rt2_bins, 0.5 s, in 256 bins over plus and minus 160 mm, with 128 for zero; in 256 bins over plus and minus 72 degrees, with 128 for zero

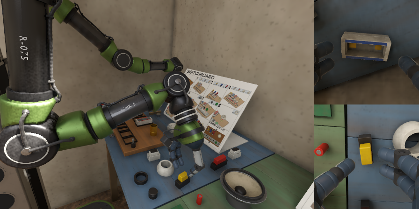R 346 -325 884, 0 0 -100, -8 100 0, 29, tips 0 -23 146, 12 22 147, -12 22 147. L 759 240 873, 10 -7 -99, 59 81 0, 80, tips 0 49 145, 12 -48 147, -12 -48 146. Base. Camera 73 -599 1226, 49 79 -36, 85 -52 3

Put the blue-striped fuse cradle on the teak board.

0 128 128 128 128 128 128 197 128 128 128 128 128 128 128 128 128 127 127 108 128 128 129 93 128 128 128 128 128 128 128 128 128 128 128 128
